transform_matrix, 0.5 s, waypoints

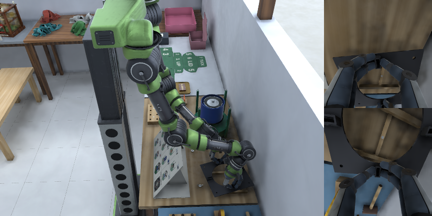R 483 -305 77, 10 -2 -99, 91 40 8, 7, tips 0 -12 144, 12 13 146, -12 10 146. L 445 -132 70, 10 -2 -100, 99 3 10, 7, tips 0 12 144, 12 -14 146, -12 -11 146. Base. Camera 151 -1141 1327, -1 76 -65, 100 -2 -4
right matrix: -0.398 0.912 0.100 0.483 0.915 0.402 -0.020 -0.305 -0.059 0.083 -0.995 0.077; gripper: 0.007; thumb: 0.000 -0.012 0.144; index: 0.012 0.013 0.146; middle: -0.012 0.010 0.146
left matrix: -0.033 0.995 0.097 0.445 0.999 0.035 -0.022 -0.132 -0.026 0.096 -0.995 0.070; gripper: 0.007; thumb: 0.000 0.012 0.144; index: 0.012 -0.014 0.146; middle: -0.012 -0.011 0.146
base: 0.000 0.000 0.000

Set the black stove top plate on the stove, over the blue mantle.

right matrix: -0.587 0.795 0.153 0.488 0.793 0.602 -0.088 -0.335 -0.162 0.070 -0.984 0.138; gripper: 0.000; thumb: 0.000 0.008 0.134; index: 0.012 -0.004 0.138; middle: -0.012 -0.007 0.138
left matrix: -0.262 0.953 0.151 0.413 0.958 0.276 -0.081 -0.171 -0.119 0.124 -0.985 0.112; gripper: 0.000; thumb: 0.000 -0.008 0.134; index: 0.012 0.001 0.140; middle: -0.012 0.006 0.138
